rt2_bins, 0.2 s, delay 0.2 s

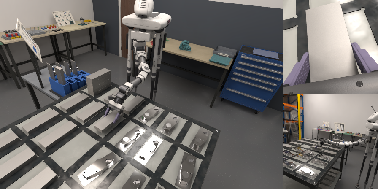R 1069 92 49, 69 -18 -70, -27 -96 -1, 75. Base. Camera 1751 502 820, -78 -23 -58, -32 94 6

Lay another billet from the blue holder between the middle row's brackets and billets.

0 128 129 128 128 128 128 105 128 128 128
